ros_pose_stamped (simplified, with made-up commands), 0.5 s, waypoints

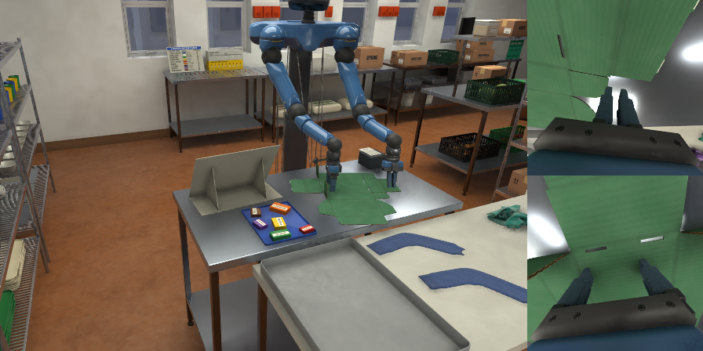R 580 20 15, 0 0 -100, -99 10 0, 83. L 682 303 47, 27 -4 -96, 11 99 -1, 13. Base. Camera 2341 -631 927, -89 15 -42, 16 99 2
right_pose: {position: {x: 0.5797, y: 0.0196, z: 0.0148}, orientation: {x: 0.670, y: -0.742, z: 0.001, w: 0.001}}
right_gripper: {position: 0.0834}
left_pose: {position: {x: 0.6823, y: 0.3028, z: 0.0474}, orientation: {x: 0.055, y: 0.989, z: -0.011, w: 0.139}}
left_gripper: {position: 0.0135}
base: {forward: 0.0000, left: 0.0000, turn_left: 0.000}

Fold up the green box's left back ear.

right_pose: {position: {x: 0.5813, y: 0.0190, z: 0.0017}, orientation: {x: 0.668, y: -0.744, z: 0.000, w: 0.000}}
left_pose: {position: {x: 0.7101, y: 0.3027, z: 0.0139}, orientation: {x: 0.055, y: 0.988, z: -0.010, w: 0.145}}
left_gripper: {position: 0.0011}
